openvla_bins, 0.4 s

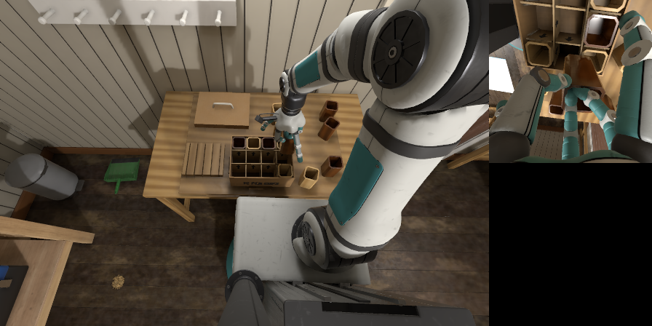R 151 -93 785, 6 49 87, 76 -59 28, 6, tips 0 -11 144, 89 -29 145, 6 10 144, -6 9 144, -100 -33 140. Base. Camera 902, 0 -42 -91

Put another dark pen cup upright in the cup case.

118 149 119 127 123 119 1 128 128 128 128 128 128 128 128 128 128 128 128 128 128 128 128 128 128
